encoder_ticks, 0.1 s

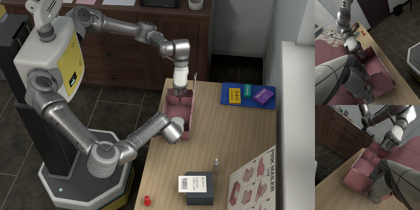R joints 66 52 -82 103 107 -34 -43, 587 -74 778, 0 15 -99, 1 99 15, 4, tips 16 34 134, 20 54 134, 8 55 132, -11 47 59. L joints 42 38 -35 114 72 -88 -19, 575 114 855, 0 13 -99, -12 98 13, 3, tips 16 -28 122, 22 -46 120, 7 -49 68, -11 -47 60. Torso joints 666. Base. Camera 806 -1146 2259, -17 63 -76, 98 19 -6
2803,2636,1117,3222,3268,1667,1562,4,16,34,134,20,54,134,8,55,132,-11,47,59,2529,2477,1650,3346,2864,1049,1828,3,16,-28,122,22,-46,120,7,-49,68,-11,-47,60,666,0,0,2048

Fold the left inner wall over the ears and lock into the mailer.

2800,2633,1119,3215,3277,1660,1558,0,21,72,117,21,40,127,5,44,127,-11,46,61,2526,2477,1653,3344,2868,1052,1823,4,16,-27,122,22,-46,119,7,-48,69,-11,-47,60,666,0,0,2048
